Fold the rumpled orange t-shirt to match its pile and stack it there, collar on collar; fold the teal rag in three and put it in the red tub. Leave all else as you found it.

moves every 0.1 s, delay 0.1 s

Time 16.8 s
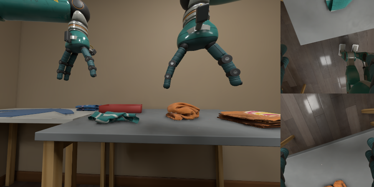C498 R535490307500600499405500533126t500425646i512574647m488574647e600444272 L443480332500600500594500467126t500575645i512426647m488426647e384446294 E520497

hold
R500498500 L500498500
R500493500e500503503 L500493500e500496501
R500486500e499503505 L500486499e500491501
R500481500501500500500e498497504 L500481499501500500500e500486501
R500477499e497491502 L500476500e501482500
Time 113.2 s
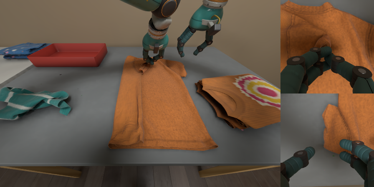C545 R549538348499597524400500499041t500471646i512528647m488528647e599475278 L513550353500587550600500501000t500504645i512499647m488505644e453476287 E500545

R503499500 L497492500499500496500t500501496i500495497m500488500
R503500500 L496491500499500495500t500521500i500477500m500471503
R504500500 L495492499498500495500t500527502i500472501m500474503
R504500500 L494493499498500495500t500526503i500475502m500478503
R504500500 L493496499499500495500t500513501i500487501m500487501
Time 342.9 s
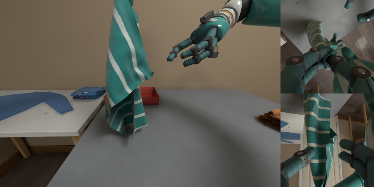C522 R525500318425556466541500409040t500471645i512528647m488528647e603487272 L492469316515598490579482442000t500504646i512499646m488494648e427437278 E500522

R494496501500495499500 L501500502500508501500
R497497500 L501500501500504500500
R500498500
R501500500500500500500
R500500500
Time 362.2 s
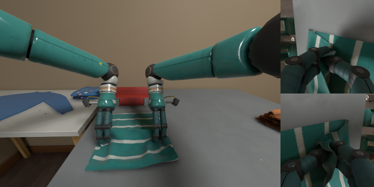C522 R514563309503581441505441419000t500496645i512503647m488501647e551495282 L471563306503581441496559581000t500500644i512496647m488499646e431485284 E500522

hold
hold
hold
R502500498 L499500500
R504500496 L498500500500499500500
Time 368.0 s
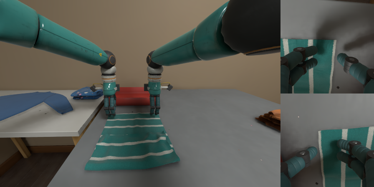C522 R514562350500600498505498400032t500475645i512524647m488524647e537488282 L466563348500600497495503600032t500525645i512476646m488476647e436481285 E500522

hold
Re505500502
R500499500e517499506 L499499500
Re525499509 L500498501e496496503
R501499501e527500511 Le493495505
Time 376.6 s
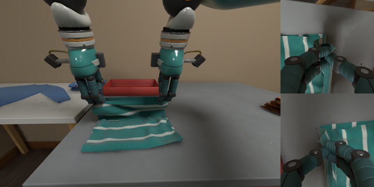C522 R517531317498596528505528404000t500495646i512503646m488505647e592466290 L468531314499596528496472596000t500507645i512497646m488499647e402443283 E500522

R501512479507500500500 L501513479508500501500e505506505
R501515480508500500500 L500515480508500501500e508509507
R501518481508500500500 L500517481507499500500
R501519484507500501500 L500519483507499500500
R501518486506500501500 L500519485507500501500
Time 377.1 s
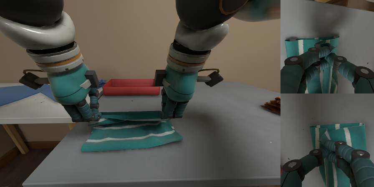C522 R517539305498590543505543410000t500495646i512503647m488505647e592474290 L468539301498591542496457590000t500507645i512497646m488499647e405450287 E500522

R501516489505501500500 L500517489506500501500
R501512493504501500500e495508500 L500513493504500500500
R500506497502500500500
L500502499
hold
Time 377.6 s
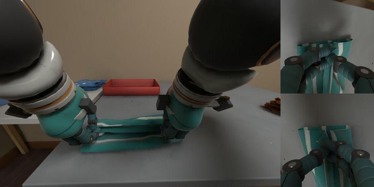C522 R518545301497587550504550413000t500495646i512503647m488505647e591478289 L469546297498587549496450587000t500507645i512497646m488499647e408457289 E500522

R501501500
hold
R500500502 L499499502
R500499505499500500500 L499499504499500500500
R500498506498500499500 L500499504498500500500
R500498505498500499500 L500499504498499500500
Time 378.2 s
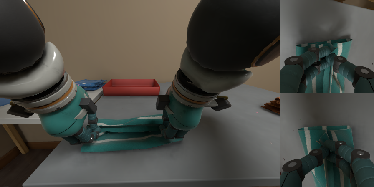C522 R518545302497587549504549413000t500495646i512503647m488505647e591478289 L469546298498587549496451587000t500507645i512497646m488499647e408457289 E500522

R500499503
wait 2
Rt500532477i500475485m500473484
R501499500t500522485i500484490m500482489 L499499500t500479487i500515491m500516490
R501498500t500501495i500503497m500500496 L499498500t500498496i500497497m500497497
R500498500t500486499i500515500m500514499 L500498500t500513500i500485500m500483500
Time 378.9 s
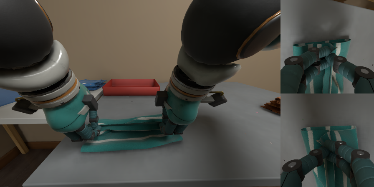C522 R518545303498588547504547412000t500495646i512503646m488505647e591477290 L469545299497588547496453588000t500507645i512497646m488499647e407456288 E500522

R500498500t500483501i500518501m500516500 L500498500t500516501i500482501m500481500
R500498500t500483502i500517502m500516502 L500498500t500516502i500484502m500482501
R500498500t500493501i500508501m500507501 L500498500t500507501i500493501m500492501
R500498500i500502500m500502500 L500498500t500501500
Rt500501500i500499500m500499500 Li500501500m500501500
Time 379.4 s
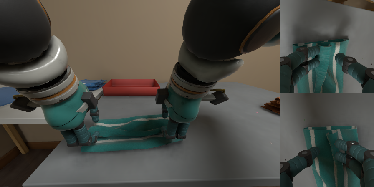C522 R518543303498588547504547412027t500478645i512521647m488521647e591476290 L468544299497588547495453588027t500523645i512479647m488479647e407455288 E500522

hold
R499500500
hold
hold
hold
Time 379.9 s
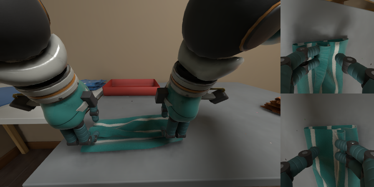C522 R518543303498588547504547412025t500478645i512520647m488520647e591476290 L468544299497588547495453588025t500522645i512480647m488480646e407455288 E500522

R500500500499500500500 L500500500499500500500
R500500499497500500500 L501500499497500500500
R500500499494500500500 L501500499494500499500e499492498
R500501498491500500500 L500500497491501499500
R500501497488500500500 L500500495489501499500
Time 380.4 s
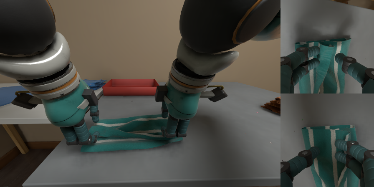C522 R518543303498591542504542409025t500478645i512520647m488520647e591475290 L469544299498591541495458591025t500522645i512480647m488480646e407453287 E500522

R500501495487499500500 L501500494487500499500
R500501494487499500500 L501501493487500499500
R501501492489500500500 L501501490488500500500
R501501490490500499500 L501501488490500500500
R500501488491500499500 L501501486491500499500
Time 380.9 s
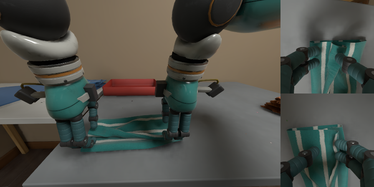C522 R518544299498598521505521402025t500478645i512520647m488520647e593473289 L469544294499598520495480598025t500522645i512480647m488480646e404450286 E500522

R500501487491500500500 L501502485491500499500e499498499
R501501486493500500500 L501501484493500500500e503497501
R502500485495500500500 L501500483495500500500
R501499486496500500500 L500500484496500500500
R500496490497500500500 L500497488497500500500
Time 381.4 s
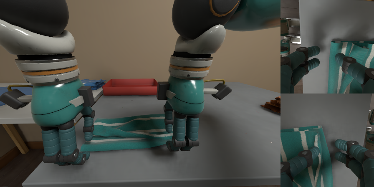C522 R518543290499600507505507400025t500478645i512520647m488520647e593474289 L470544284500600507495493600025t500522645i512480647m488480646e404449286 E500522

R500496494 L500496493498500500500
R501495498498500500500 L500495497498500500500
R501491501 L500491500
R500487502 L500487501
R500483502 L500484501
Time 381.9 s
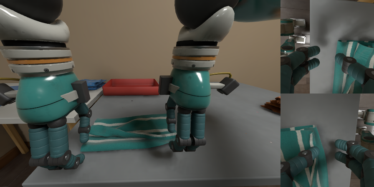C522 R519540289499600504505504400025t500478645i512520647m488520647e594472289 L469541282500600504495496600025t500522645i512480647m488480646e403448285 E500522

R500482503 L500483501499500500500
R500484503499500499500 L500484501
R500488503 L500487502
R499494502 L500494501e500494498
Le501495499
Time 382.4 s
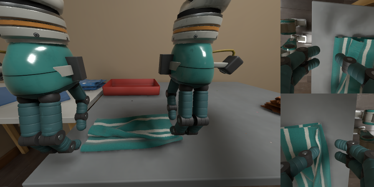C522 R519532290500600503505503400025t500478645i512520647m488520647e594467289 L469533283500600503495497600025t500522645i512480647m488480646e402443282 E500522

hold
hold
hold
hold
L501498504498500500500t500509500i500491500m500491500
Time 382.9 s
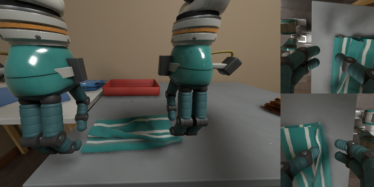C522 R518533290500600503505503400025t500478645i512520647m488520647e593467289 L470534283500600503495497600025t500522645i512480647m488480646e402443282 E500522

L502497509495500500500t500516500i500484500m500484500
L502497514493500499500
L502497516491500499500
L502497517491500499500t500503500
L502499515491500499500
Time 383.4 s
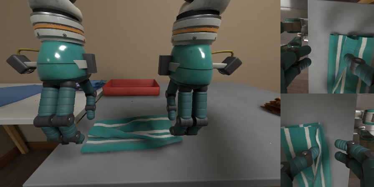C522 R518533290500600503505503400025t500478645i512520647m488520647e593467289 L471532290501600490495510599055t500537645i512465647m488464646e402444283 E500522

L501501514493500500500
L500504514495500500500
L500509513
L500513511
L500515508
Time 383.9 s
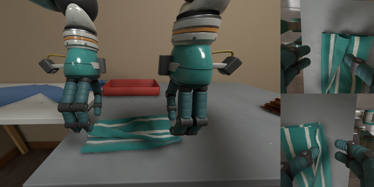C522 R518533290500600503505503400025t500478645i512520647m488520647e593467289 L471535296501598482495518598056t500537645i512464647m488464646e404448285 E500522

L499516504
L499516502
L500516500
L501513500
L500509500
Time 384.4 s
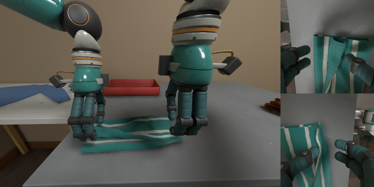C522 R518533290500600503505503400025t500478645i512520647m488520647e593467289 L471544298501598482495518598056t500537645i512464647m488464646e406454287 E500522

L500505500
hold
L500500500
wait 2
L500500497e501496500
L500500494
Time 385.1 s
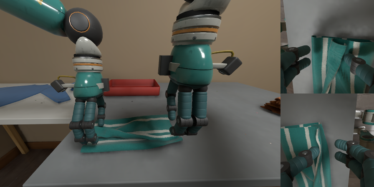C522 R518533290500600503505503400025t500478645i512520647m488520647e593467289 L471546298501598482495518598056t500537645i512464647m488464646e406454287 E500522

L500500491
L500500489
L500500488
L500499488
L500499488
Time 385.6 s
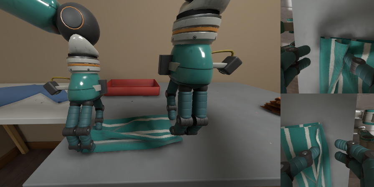C522 R518533290500600503505503400025t500478645i512520647m488520647e593467289 L471545293501598483495518598056t500537645i512464647m488464646e405453287 E500522

L501499488
L501500488
L501500488
L501501488
L500502488
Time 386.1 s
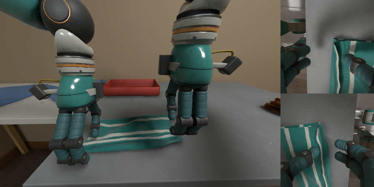C522 R518533290500600503505503400025t500478645i512520647m488520647e593467289 L471545286501598482495518598056t500537645i512464647m488464646e405452286 E500522

L500503488
L501503487
L501502488
L500501490
L500497492
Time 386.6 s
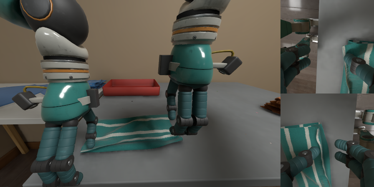C522 R518533290500600503505503400025t500478645i512520647m488520647e593467289 L471546279501598482495518598056t500537645i512464647m488464646e404453286 E500522

L500493495501500501500
L501489497e501489499
L501486498500500500500e498488497
L500485498e497490496
L500486499e498491497
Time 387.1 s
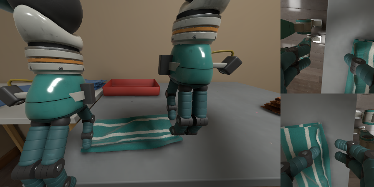C522 R518533290500600503505503400025t500478645i512520647m488520647e593467289 L472542277501599483495517598056t500537645i512464647m488464646e404449285 E500522

L499488500
L498489502
R500498500 L498488504
L497489504
L496489505
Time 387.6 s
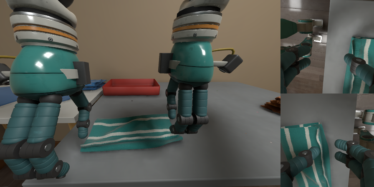C522 R518532290500600503505503400025t500478645i512520647m488520647e594467289 L471534278501599483495517598056t500537645i512464647m488464646e402444283 E500522

L496490506
L496492506
L497495505
L499497503
L500499501
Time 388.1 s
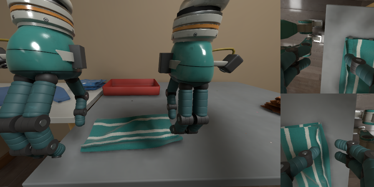C522 R518532290500600503505503400025t500478645i512520647m488520647e594467289 L469529281501599483495517598056t500537645i512464647m488464646e400442281 E500522

hold
hold
E500509
E500532
E500565
E500594
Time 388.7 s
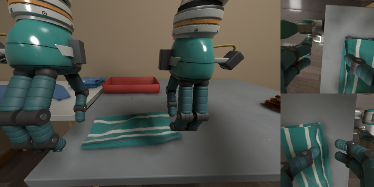C525 R518531290500600503505503400025t500478645i512520647m488520647e594466289 L469528281501599483495517598056t500537645i512464647m488464646e400441281 E500524

E500609
E500605
E500581
hold
hold
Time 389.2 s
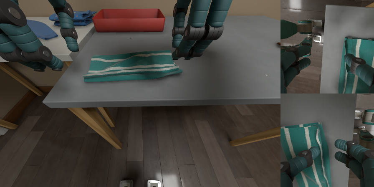C554 R518520295500600503505503400025t500478645i512520647m488520647e593455294 L469517286501599483495517598056t500537645i512464647m488464646e400430286 E500554

hold
hold
hold
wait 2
E500495
E500474
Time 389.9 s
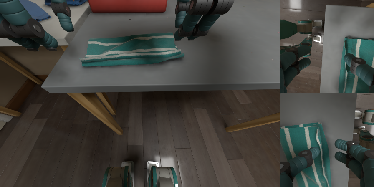C558 R518518297500600503505503400025t500478645i512520647m488520647e593453295 L469516287501599483495517598056t500537645i512464647m488464646e400429287 E500558

E500442
E500411
E500393
E500393
E500413
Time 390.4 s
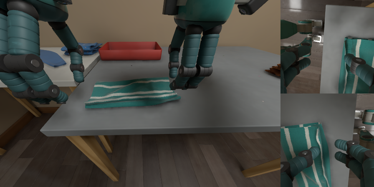C537 R518526292500600503505503400025t500478645i512520647m488520647e593461291 L469524282501599483495517598056t500537645i512464647m488464646e400437283 E500536

E500446
hold
hold
hold
hold
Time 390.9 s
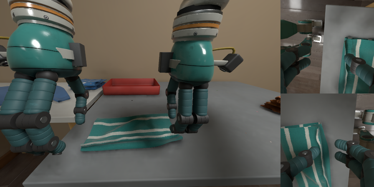C522 R518532290500600503505503400025t500478645i512520647m488520647e593467289 L469529281501599483495517598056t500537645i512464647m488464646e400442281 E500522

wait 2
R499502504497500503500t500495500i500505500m500505500 L508503507500500497500t500495500i500505500m500505500
R497505509494500505500t500491500i500510500m500510500 L517508515500500494500
R496509513492499508500t500491500i500509500 L525513521500500492500i500505500m500505500
R495511513490499510500 L529516524500500490500t500497500
R496512510489499510500 L525517519500500489500t500489498i500509499m500508499
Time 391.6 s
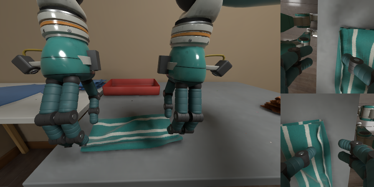C522 R517534293493600495506496400039t500471646i512528647m488527647e596470288 L476533286508598483496517598048t500533645i512468647m488468647e403446284 E500522

R496513507490499510500 L519518512501500490500t500497500i500503500m500503500e504515505
R495516502494500506500 L513519504501500494500t500501500i500499500m500500501
R495518498 L510519499t500505501i500497500m500497500
R496517495 L506517496m500498500
R497512494 L503512496i500499500
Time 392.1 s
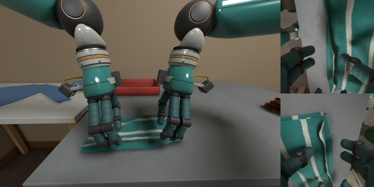C522 R514542296480596481508483402044t500469645i512530647m488530647e598478286 L486543292521596483499517598042t500530645i512471647m488471647e407455288 E500522

R499507491 L501507493
R501503487 L500503490
R503502485e505497497 L499501488
R503501485 L499501487
R503500489 L498501489
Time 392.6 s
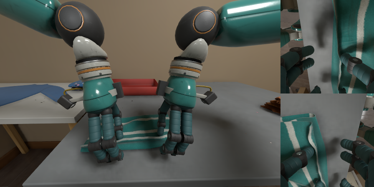C522 R514546290480596482508483402044t500469645i512530647m488530647e598480285 L487547287521596483499517599044t500531645i512470646m488470647e407457288 E500522

R504501492 L496501491
R505501496 L492501493
R506501498 L489501495
R507501499 L485501495
R507500500 L483501496
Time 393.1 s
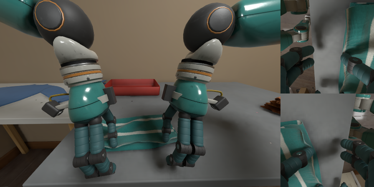C522 R517547286480596482508483402044t500469645i512530647m488530647e602479283 L483547282521596483499517599044t500531645i512470646m488470647e402457286 E500522

R507500500 L484501496
R507500500 L485500496
R508500501 L485500496
R508500501 L485500497500500500500
R507500500 L486500497
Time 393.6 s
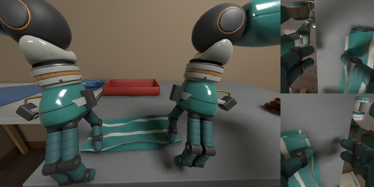C522 R521547286480596482508483402044t500469645i512530647m488530647e606479281 L474547280521596483499517599044t500531645i512470646m488470647e395456281 E500522

R508499500 L486500497e490495492
R509499501 L485499497
R510498502 L486497498
R509492504500505499500 L485493502502504499500
R506488506500510499500 L485489506504509499500
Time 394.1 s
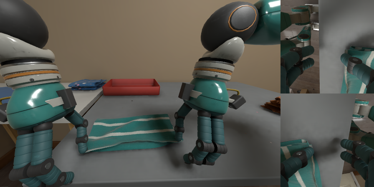C522 R525546287480596482508483402044t500469645i512530647m488530647e609477279 L467546279521596484499517599044t500531645i512470646m488470647e389454277 E500522

R504486508501509499500 L488486508504509499500
R503487508501507499500 L492486508503507499500
R501492504500504499500 L496491506
L499497503501501500500
R500500501
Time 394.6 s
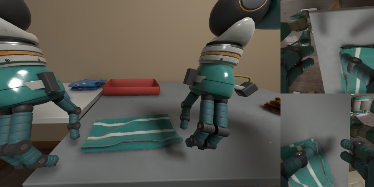C522 R527540290480597485494484402044t500469645i512530647m488530647e611473278 L461540282521597487512511599044t500531645i512470646m488470647e384450271 E500522

hold
R500500500500501500500
R500499501500504499500t500505499i500496499m500496499 L501499501501504500500t500495499i500504499m500504499
R499498504499507499500t500502500i500498500m500498500 L501498504502508500500t500498500i500502500m500502500
R498496507499512498500t500506499i500495499m500496499 L503497506504512499500t500494499i500505499m500505499
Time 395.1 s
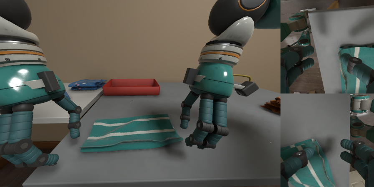C522 R527539291480597486491484402043t500469645i512529647m488529646e611473278 L461540283521597487514510599043t500531645i512471646m488471646e384450271 E500522

R498496508499516498500t500499500i500500501m500500501 L504496508505516499500t500501501i500499501m500499501
R498496508499517498500i500501500e497494503 L503496509505518499500m500499501
R498497509498517497500 L503497509505518499500i500498501e505497504
R498498509498518497500 L503497508505518499500t500501500e506496504
R498498508499518497500 L503497508506518499500
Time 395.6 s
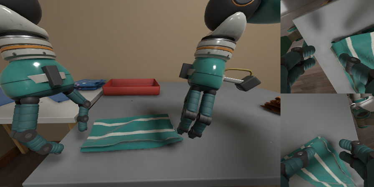C522 R526537295481597488464482409040t500471645i512528646m488528647e609471280 L463538287519598490542501591040t500529646i512472647m488472647e387449273 E500522

R498499508499517497500 L503499508505517499500
R498499509499517498500 L503500508505517499500
R498500508499518498500 L503500508505517500500
R498500508499518498500 L502500509505518500500
R498501508499518498500 L502501509505518500500
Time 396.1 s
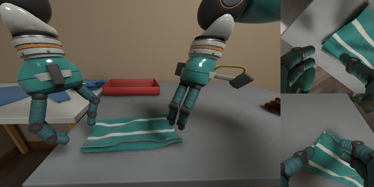C522 R525537299482598492434483427041t500471645i512528646m488528647e607471281 L465538292518598493570493572040t500529645i512472647m488472647e389450275 E500522

R498502508499518498500 L502502508505518500500
R498503508499518499500 L502503508505518500500e505499504
R498504508499518499500 L502504508505518501500
R498505507499518499500 L502505508505517501500
R497506507499518499500 L501506508504517500500
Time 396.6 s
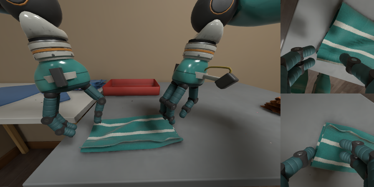C522 R524539304484599496411484457041t500471645i512528646m488528647e604472283 L466539297515599497591487539040t500529645i512472647m488472647e392450278 E500522

R497506508499518499500 L501507509504518500500
R498507508499517498500 L501507508505517500500
R499506506499514499500e495500503 L501506506504514500500
R499504504499510499500 L501504504503510501500
R499502502500505500500 L500502502501505501500
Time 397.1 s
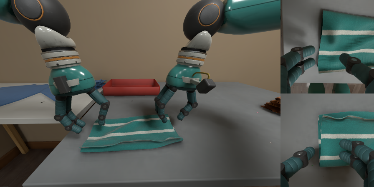C522 R523542308486599499402485483041t500471645i512528646m488528647e602474284 L466543300514599500598486512040t500529645i512472647m488472647e393453279 E500522

R500501500 L500501501500502500500
R500500500500500500500
hold
R500501500 L500501500
R500504500500500501500 L500505500
